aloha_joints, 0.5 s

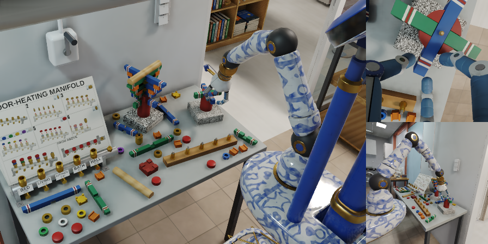R joints -6 29 -15 109 12 26 94, 569 -65 877, 29 -7 -96, -35 -94 -4, 38, tips 0 -27 147, 24 14 147, -23 13 146. Torso joints 489. Base. Camera -427 1038 1964, 56 -52 -64, -63 -77 9
[-0.096, 0.506, -0.257, 1.897, 0.207, 0.460, 1.648, 0.27, 0.000, -0.027, 0.147, 0.024, 0.014, 0.147, -0.023, 0.013, 0.146, 0.489, 0.000, 0.000, 0.000]

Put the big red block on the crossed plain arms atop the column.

[-0.169, 0.354, -0.337, 1.803, 0.123, 0.703, 1.716, 0.27, 0.000, -0.027, 0.147, 0.023, 0.014, 0.147, -0.022, 0.014, 0.147, 0.489, 0.000, 0.000, 0.000]
